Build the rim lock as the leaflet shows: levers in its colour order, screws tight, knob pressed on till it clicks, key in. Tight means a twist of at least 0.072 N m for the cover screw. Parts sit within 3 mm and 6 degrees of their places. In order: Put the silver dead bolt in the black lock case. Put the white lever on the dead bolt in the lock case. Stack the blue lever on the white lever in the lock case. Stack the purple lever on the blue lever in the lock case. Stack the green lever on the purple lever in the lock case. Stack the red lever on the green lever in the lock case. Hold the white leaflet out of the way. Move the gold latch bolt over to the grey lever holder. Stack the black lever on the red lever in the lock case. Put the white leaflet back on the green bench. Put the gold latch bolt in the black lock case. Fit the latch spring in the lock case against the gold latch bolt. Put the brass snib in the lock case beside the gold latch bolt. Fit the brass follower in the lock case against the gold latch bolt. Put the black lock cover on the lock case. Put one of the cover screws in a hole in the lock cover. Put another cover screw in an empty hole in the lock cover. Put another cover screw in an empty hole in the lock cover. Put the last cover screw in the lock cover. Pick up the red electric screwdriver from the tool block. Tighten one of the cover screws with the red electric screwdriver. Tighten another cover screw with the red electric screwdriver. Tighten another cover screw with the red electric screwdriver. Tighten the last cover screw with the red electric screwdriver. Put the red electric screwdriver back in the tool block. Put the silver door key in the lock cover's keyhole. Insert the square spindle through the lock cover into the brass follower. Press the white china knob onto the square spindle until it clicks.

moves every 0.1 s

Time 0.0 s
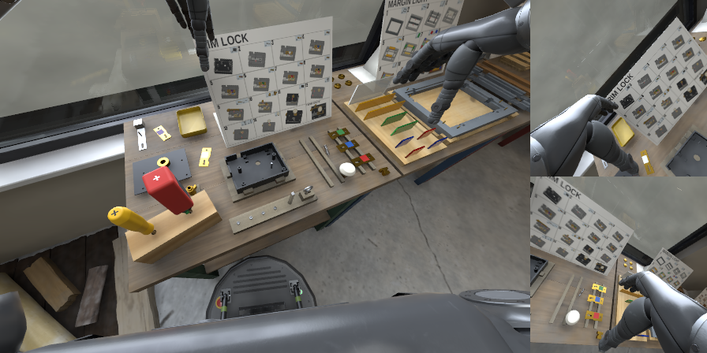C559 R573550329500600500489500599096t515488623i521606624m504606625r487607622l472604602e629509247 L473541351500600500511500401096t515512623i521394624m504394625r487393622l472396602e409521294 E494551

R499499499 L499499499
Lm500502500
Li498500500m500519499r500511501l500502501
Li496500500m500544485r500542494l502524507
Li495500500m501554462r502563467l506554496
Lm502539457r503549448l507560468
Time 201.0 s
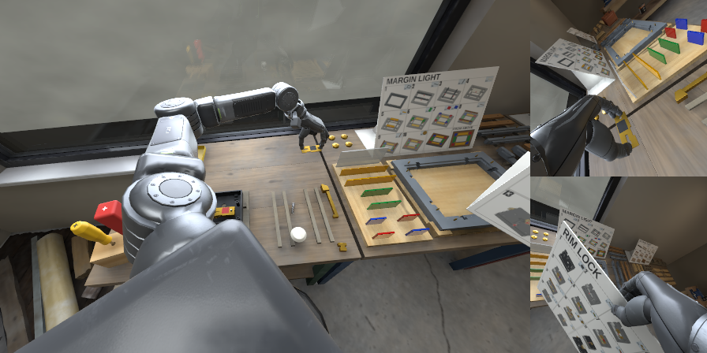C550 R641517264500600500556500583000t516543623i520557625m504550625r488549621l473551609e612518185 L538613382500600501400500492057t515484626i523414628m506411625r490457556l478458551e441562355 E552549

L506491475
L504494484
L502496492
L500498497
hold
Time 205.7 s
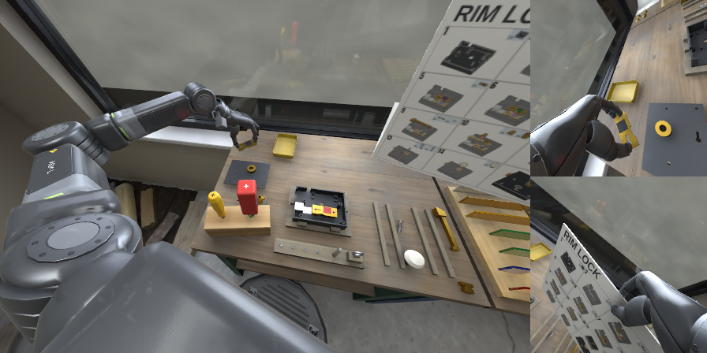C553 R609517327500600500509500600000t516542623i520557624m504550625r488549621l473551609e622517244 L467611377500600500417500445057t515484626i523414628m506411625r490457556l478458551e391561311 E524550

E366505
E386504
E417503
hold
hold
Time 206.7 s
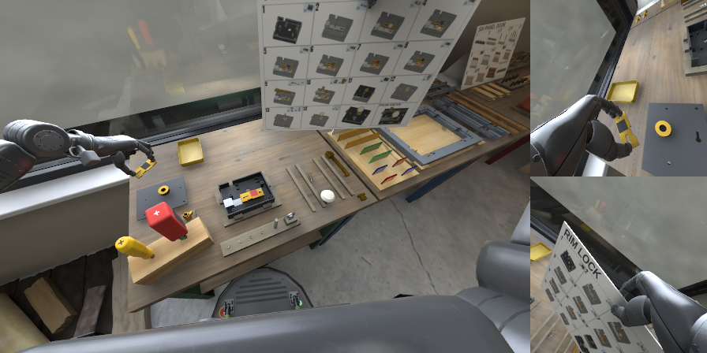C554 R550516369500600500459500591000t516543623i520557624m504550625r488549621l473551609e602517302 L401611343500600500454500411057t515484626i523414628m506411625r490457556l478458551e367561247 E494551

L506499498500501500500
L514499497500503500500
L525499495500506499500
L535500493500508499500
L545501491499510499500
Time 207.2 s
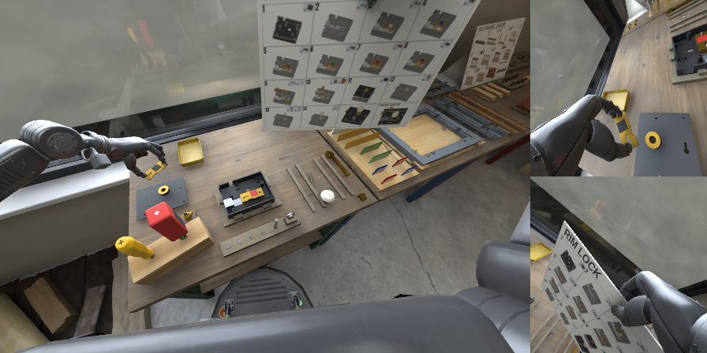C554 R550516369500600500459500591000t516543623i520557624m504550625r488549621l473551609e602517302 L413611341500600500446500416057t515484626i523414628m506411625r490457556l478458551e368562249 E494551

L552501490499511499500
L555501490499512499500
L556501489499513499500
L555501490499512499500e511509524
L555501490499512498500
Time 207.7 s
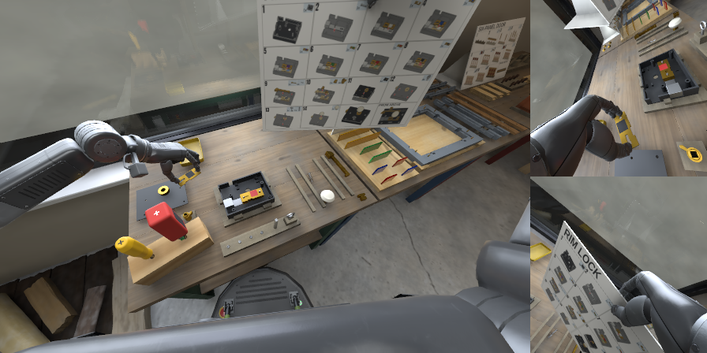C554 R550516369500600500459500591000t516543623i520557624m504550625r488549621l473551609e602517302 L441613336502600497429499429057t515484626i523414628m506411625r490457556l478458551e372567260 E494551

L554500490499512498500
L555501489499513499500
L556501489499513499500
L555501490499512499500
L555501490499512499500
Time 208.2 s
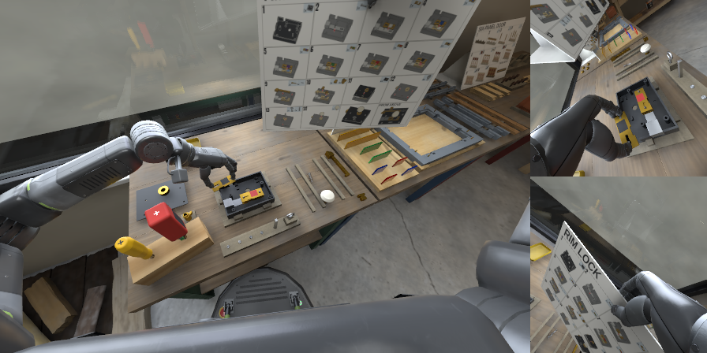C554 R550516369500600500459500591000t516543623i520557624m504550625r488549621l473551609e602517302 L469614331503600495415499447057t515484626i523414628m506411625r490457556l478458551e383574275 E494551

L553501490499512499500e529507531
L547503490499511499500
L537504493500508499500
L524507495500505499500
L514509496500503499500
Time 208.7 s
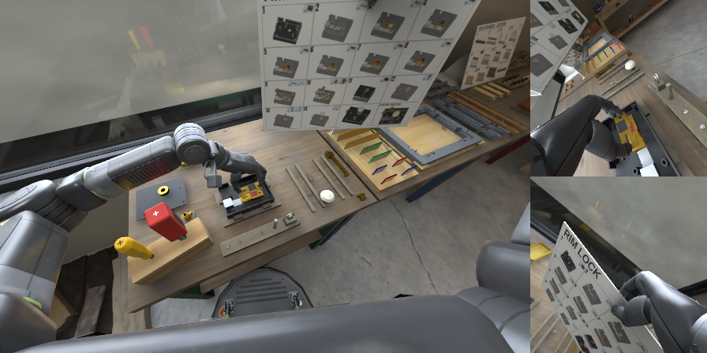C554 R550516369500600500459500591000t516543623i520557624m504550625r488549621l473551609e601517302 L489617327503600493408500460057t515484626i523414628m506411625r490457556l478458551e395578287 E494551

L505510497
L501509499
L500506499
L500503499
hold
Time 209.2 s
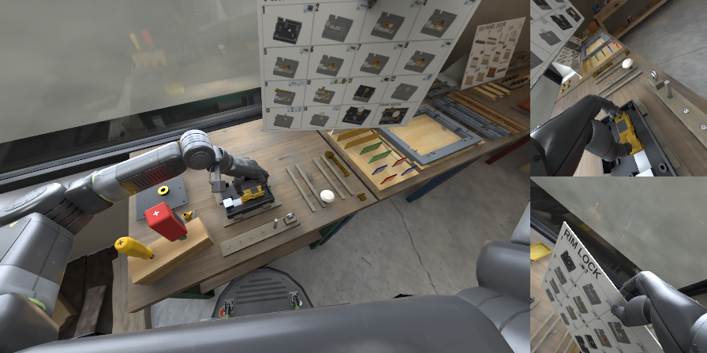C554 R550516369500600500459500591000t516543623i520557624m504550625r488549621l473551609e602517302 L490621327503600493408500461057t515484626i523414628m506411625r490457556l478458551e397580287 E494551

hold
L499499499
hold
hold
hold
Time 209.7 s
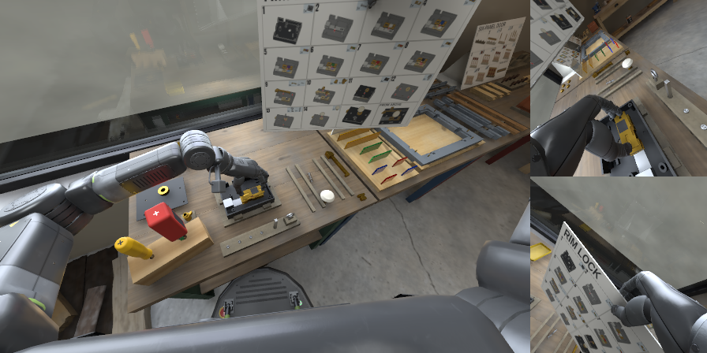C554 R550516369500600500459500591000t516543623i520557624m504550625r488549621l473551609e602517302 L490621327503600493408500461057t515484626i523414628m506411625r490457556l478458551e397580287 E494551

hold
L499499499500501500500
hold
L499499499499501500500
L498500499498501499500
L498501499498501499500
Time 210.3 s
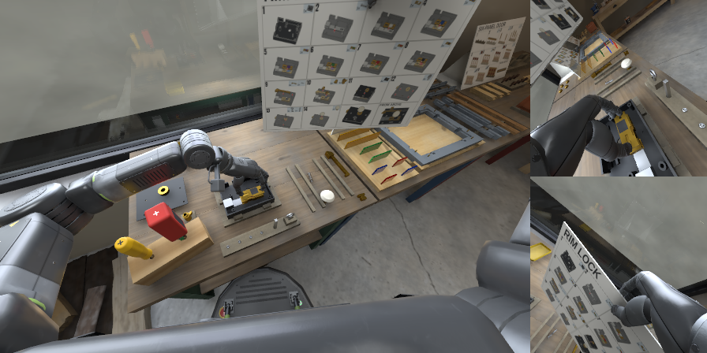C554 R550516369500600500459500591000t516543623i520557624m504550625r488549621l473551609e601517302 L490621327503600491407500462057t515484626i523414628m506411625r490457556l478458551e397580287 E494551

L498503499498500499500
L499503499
L499503499
L499504499
L500499499
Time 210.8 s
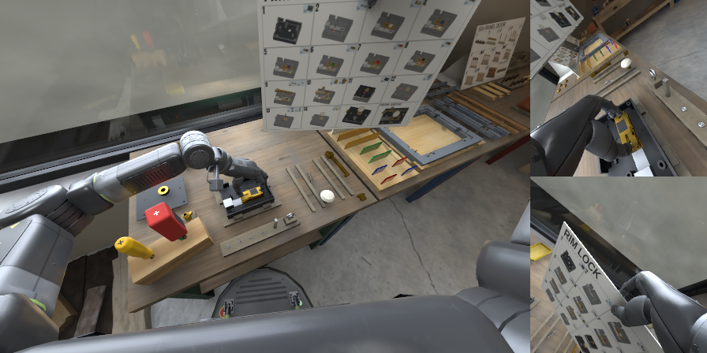C554 R550516369500600500459500591000t516543623i520557624m504550625r488549621l473551609e602517302 L489622327505599490407500462057t515484626i523414628m506411625r490457556l478458551e397581287 E494551

L499498499
hold
hold
hold
hold
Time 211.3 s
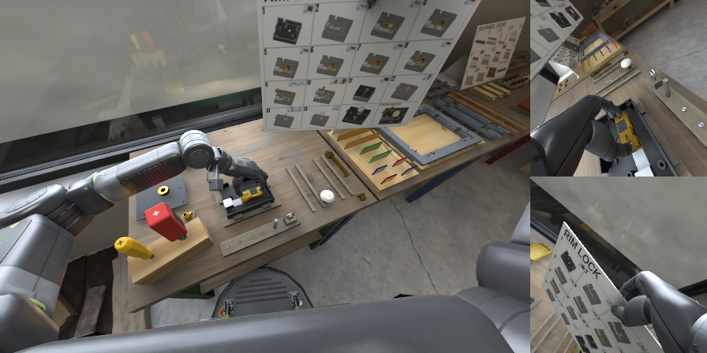C554 R550516369500600500459500591000t516543623i520557624m504550625r488549621l473551609e601517302 L489622327504599489407500462057t516484626i523414628m506411625r490457556l478458551e397581287 E494551

hold
hold
L499498499
L499499499
L499501499
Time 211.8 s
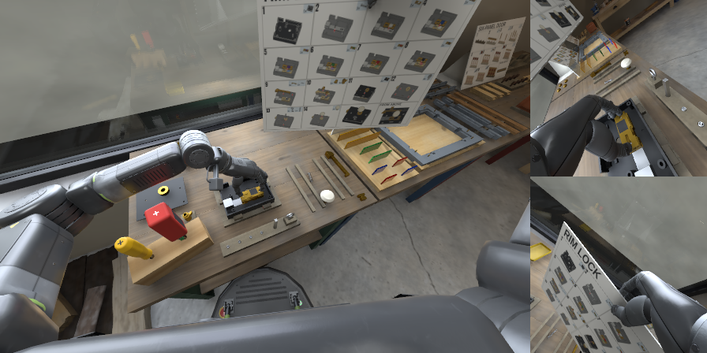C554 R550516369500600500459500591000t516543623i520557624m504550625r488549621l473551609e601517302 L489622327504599489407500462057t516484626i523414628m506411625r490457556l478458551e397581287 E494551

L500503498
L500504499
L500498499
hold
hold
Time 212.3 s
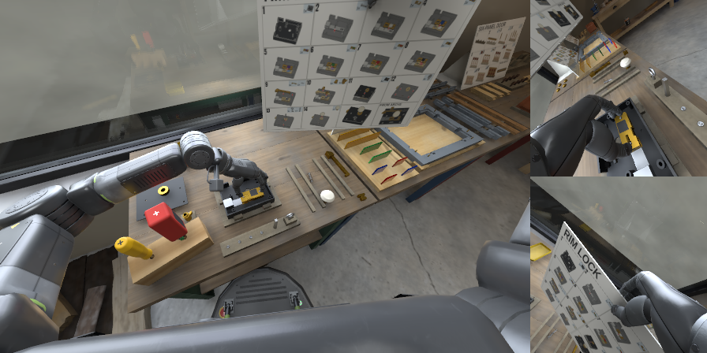C554 R550516369500600500459500591000t516543623i520557624m504550625r488549621l473551609e602517302 L489622327504599489407500462057t516484626i523414628m506411625r490457556l478458551e397581287 E494551

hold
hold
hold
L499499500500500500500
L499500500
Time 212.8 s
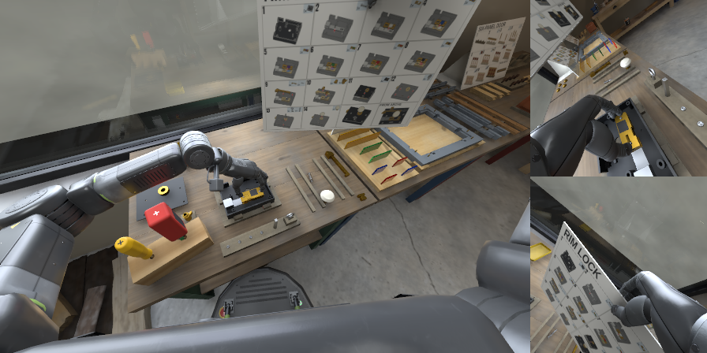C554 R550516369500600500459500591000t516543623i520557624m504550625r488549621l473551609e602517302 L489622327504599489407500462057t516484626i523414628m506411625r490457556l478458551e397581287 E494551

L499500500
hold
L499499499
L499499498
hold
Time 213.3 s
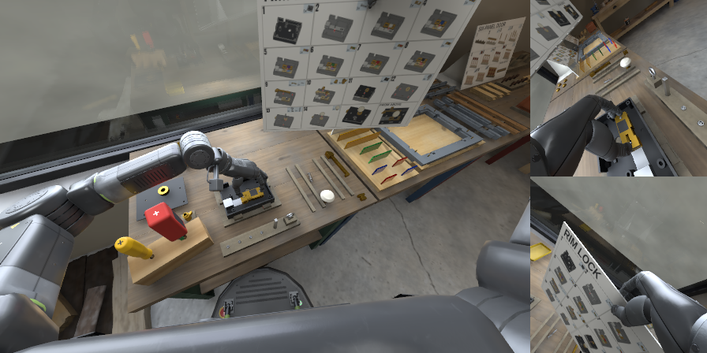C554 R550516369500600500459500591000t516543623i520557624m504550625r488549621l473551609e601517302 L489623327504599489407500462057t516484626i523414628m506411625r490457556l478458551e397581287 E494551

L500499498
L501499498
L501499499
hold
L500499500
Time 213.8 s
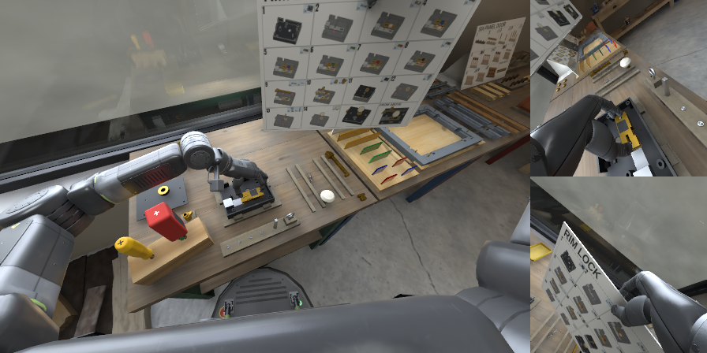C554 R550516369500600500459500591000t516543623i520557624m504550625r488549621l473551609e602517302 L489623327504599489407500462057t516484626i523414628m506411625r490457556l478458551e397581287 E494551

hold
hold
hold
L499498499
hold
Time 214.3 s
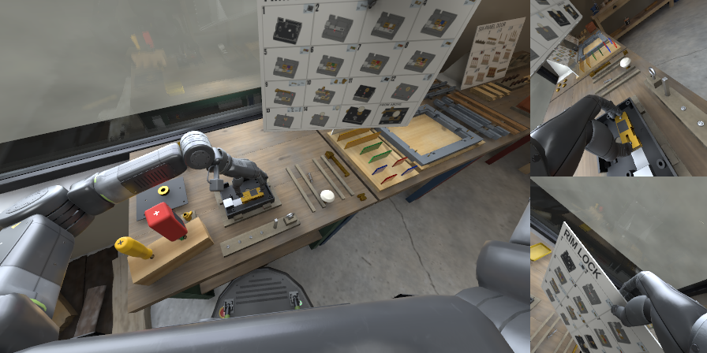C554 R550516369500600500459500591000t516543623i520557624m504550625r488549621l473551609e602517302 L489623327504599489407500462057t516484626i523414628m506411625r490457556l478458551e397581287 E494551

hold
L500499499
hold
hold
L499499499500500499500
L499499499499500498500
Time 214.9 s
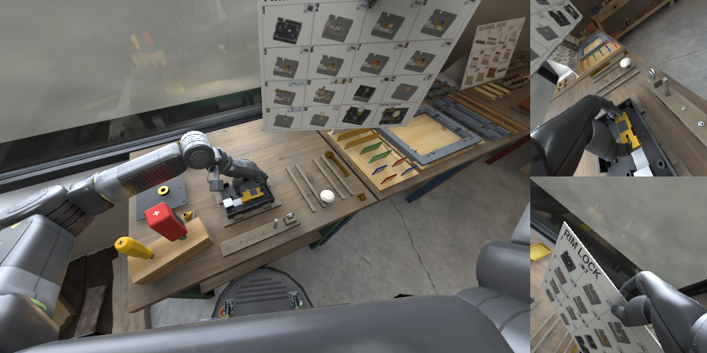C554 R550516369500600500459500591000t516543623i520557624m504550625r488549621l473551609e602517302 L489623327504599489407500462057t516484626i523414628m506411625r490457556l478458551e397581287 E494551

L499501499499500497500
L499502499499500498500
L499503499
L500502499
L500501499
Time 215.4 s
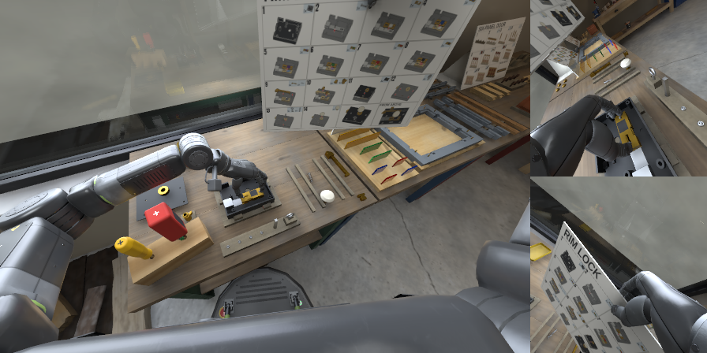C554 R550516369500600500459500591000t516543623i520557624m504550625r488549621l473551609e602517302 L489624327507599488407502462057t516484626i523414628m506411625r490457556l478458551e396582286 E494551

L499499499
hold
hold
L500499499
hold
